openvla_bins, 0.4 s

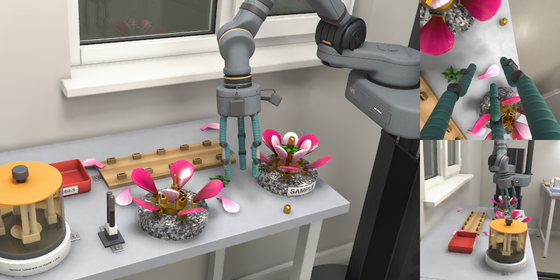R 76 68 1276, 6 96 27, 81 11 -58, 57. Base. Camera 746, 7 -88 -47

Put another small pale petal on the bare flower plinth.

129 135 124 134 71 116 113 128 128 128
